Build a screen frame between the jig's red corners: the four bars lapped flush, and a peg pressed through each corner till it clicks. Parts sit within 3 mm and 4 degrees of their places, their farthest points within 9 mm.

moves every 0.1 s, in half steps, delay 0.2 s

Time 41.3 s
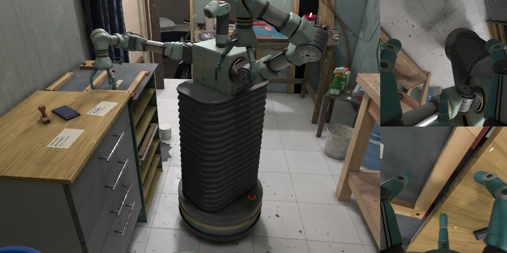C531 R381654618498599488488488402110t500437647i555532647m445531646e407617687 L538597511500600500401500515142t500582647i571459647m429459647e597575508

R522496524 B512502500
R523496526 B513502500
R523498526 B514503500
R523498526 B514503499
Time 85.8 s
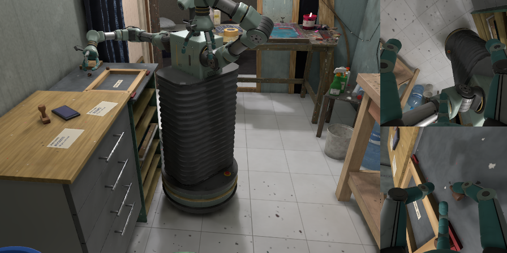C531 R336656694498557418503582557036t500473646i523513647m477513646e396629781 L505597569500600500401500516142t500582647i571459647m429459647e565575566

hold
hold
R504510498
R504524498
R504534498502500499500
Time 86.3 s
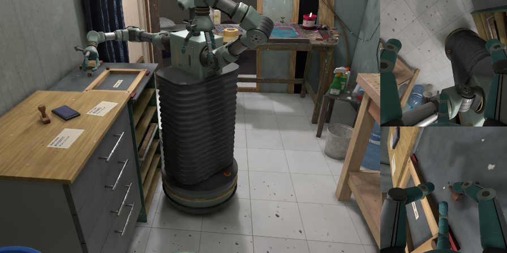C531 R336657694498557418501582557036t500473646i523513647m477513646e396629781 L505597569500600500401500516142t500582647i571459647m429459647e565575566

R504532500
R504524498
R503516501
hold
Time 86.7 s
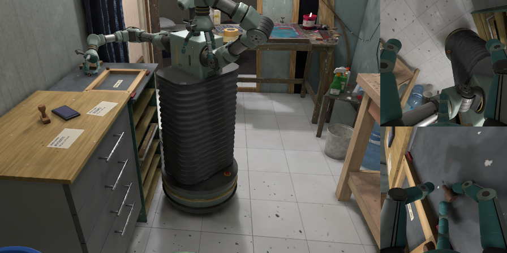C531 R336663693498557418502582557036t500473646i523513647m477513646e396630781 L505597569500600500401500516142t500582647i571459647m429459647e565575566

hold
hold
Rt500503500i496499500m503499500
Rt500511500i490496500m510496500
Rt500511500
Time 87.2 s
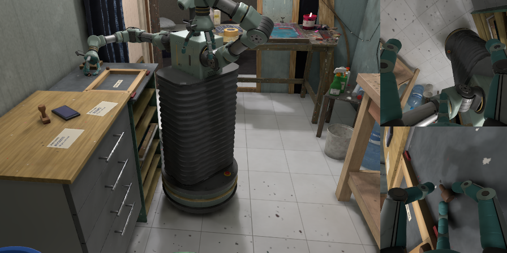C531 R337664693498557418502582557036t500473646i523512646m477512646e396630781 L505597569500600500401500516142t500582647i571459647m429459647e565575566

Rt500502499i496499499m503499499
Rt500502498i493497496m506497497
Rt500505496i489494493m511495493
Rt500507496i488494493m512494493
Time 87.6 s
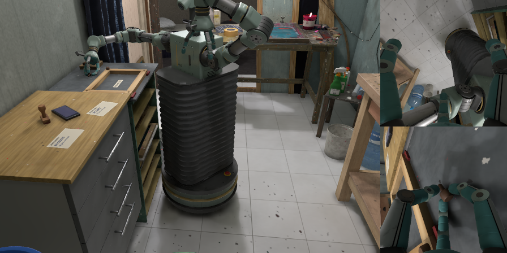C531 R336664694498557418502582557021t500483646i517509647m483509647e396630781 L505597569500600500401500516142t500582647i571459647m429459647e565575566

Rt500505498m512495494
Rm511496495
Ri488497495
hold
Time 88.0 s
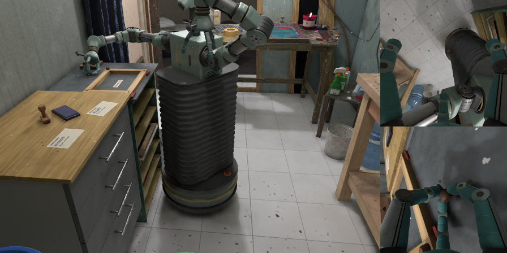C531 R336664693498557418502582557017t500485643i516506645m483507645e396630781 L505597569500600500401500516142t500582647i571459647m429459647e565575566

hold
R503474494503498505500
R507452485508496510500
R515436460517490523500
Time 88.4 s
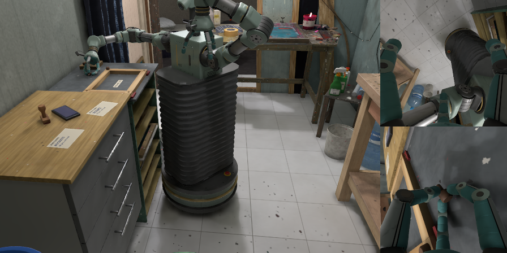C531 R336664693498557418502582557017t500485644i516506645m483507645e396630781 L505597569500600500401500516142t500582647i571459647m429459647e565575566

R521436438528486535500
R523448421538482545500m512497495
R524462414542480548500
R523478412545478548500e443490422 Le496500500
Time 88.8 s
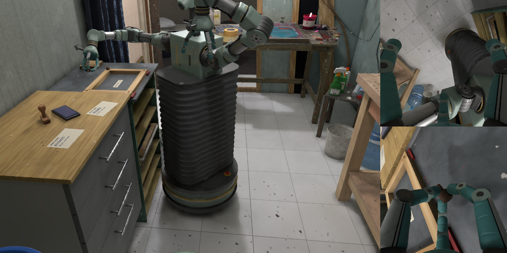C531 R339655686494566425486574566017t500485644i516506645m483507645e394629778 L505597569500600500401500516142t500582647i571459647m429459647e565575566

R523486412546476546500
R524490414547474545500
R525492413548474542500
R525494413549472539500
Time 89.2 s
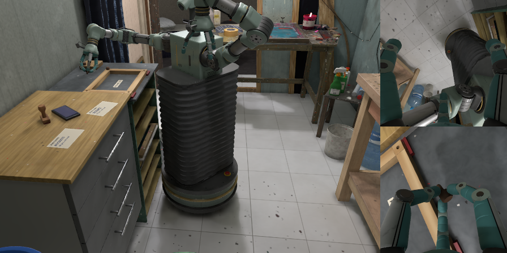C531 R342652671483581443458546578017t500485644i516506645m484507645e384628766 L505597569500600500401500516142t500582647i571459647m429459647e565575566

R525496413550472537500
R524496414551470534500
R525496413552470533500
R525496413553470530500
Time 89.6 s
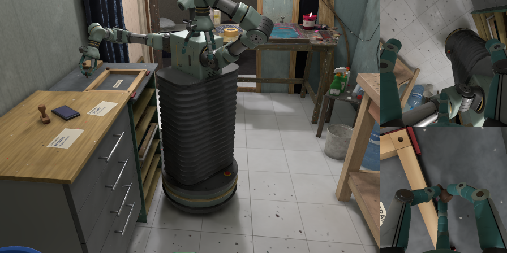C531 R346652656470589465438510578017t500485644i516506645m484507645e376622746 L505597569500600500401500516142t500582647i571459647m429459647e565575566

R525496413554470528500
R524498414555470525500
R524498414556470524500i487498494
R525502416557470521500
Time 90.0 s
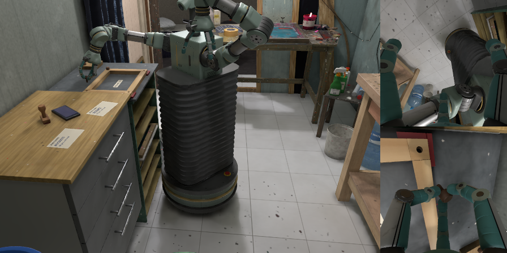C531 R350652641458590487426475562017t500485644i516506645m484507645e373610722 L505597569500600500401500516142t500582647i571459647m429459647e565575566

R522504420555472518500
R519508435545478512500m512497495
R514510451534484509500
R509508475521490505500
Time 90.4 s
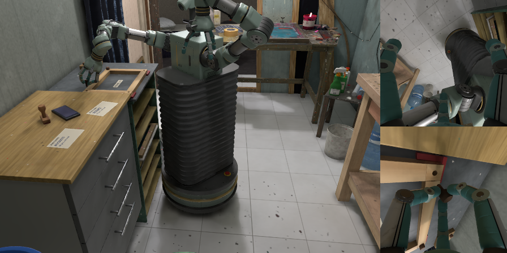C531 R354653627448585510422448535017t500486644i516507645m483507645e378600695 L506597569500600500401500516142t500582647i571459647m429459647e565575566

hold
hold
hold
hold
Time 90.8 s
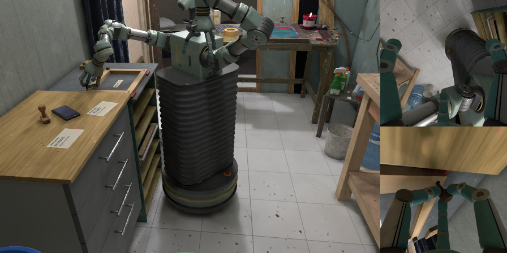C531 R355654622445582517422442523017t500486644i515507645m483507645e384597683 L506597569500600500401500516142t500582647i571459647m429459647e565575566

R501498502
hold
R499498503m512498495
hold
hold
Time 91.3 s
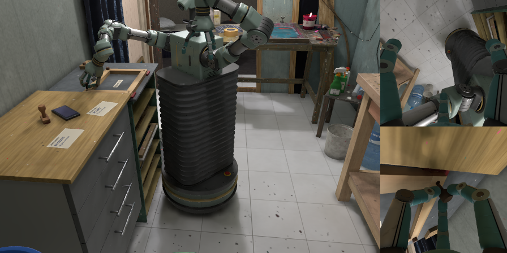C531 R355654622445582517422442523017t500486644i515507645m483507645e384597683 L506597569500600500401500516142t500582647i571459647m429459647e565575566

R497504506500502504500
R495510507502502508500
R495516507
R497518504502500504500
R499520503501500502500
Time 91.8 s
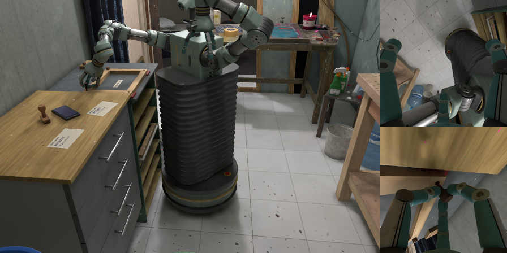C531 R354655623443580518423440524017t500486644i516507645m483508645e383598682 L506597569500600500401500516142t500582647i571459647m429459647e565575566

R501520502
hold
R500508504
Ri489496495m511495495
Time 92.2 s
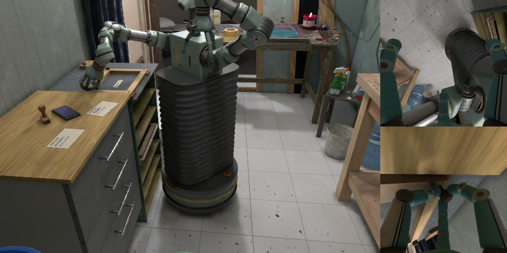C531 R354658623442579518424439523017t500486643i515507645m483508645e383600681 L506597569500600500401500516142t500582647i571459647m429459647e565575566

hold
hold
hold
Rm512497495
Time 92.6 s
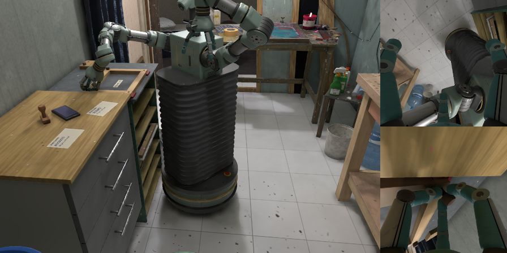C531 R354660623442579518424439523014t500489642i515505644m483506645e383600681 L506597569500600500401500516142t500582647i571459647m429459647e565575566

hold
hold
hold
hold
hold
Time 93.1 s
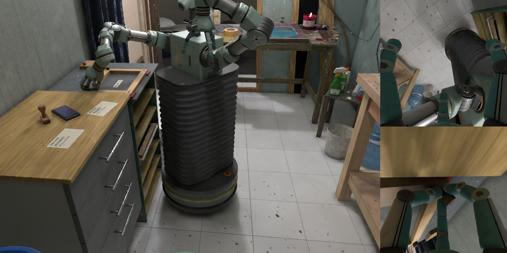C531 R354659623442579518424439523014t500489642i515505644m483506645e383600681 L506597569500600500401500516142t500582647i571459647m429459647e565575566

hold
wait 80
R504498503t500499500i490498496m511498496
R505498502t500498501i492499497m509499497
Rt500497501i493500498m508499497
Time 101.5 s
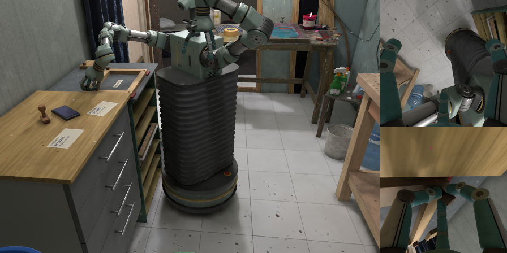C531 R354659623442579518424439523014t500489642i515505644m483506645e383600681 L506597569500600500401500516142t500582647i571459647m429459647e565575566

Rm507500497
Rt500495502i496501499m505501499
R501498502t500492503i500504500m500503500
Rt500490504i504506502m498505502
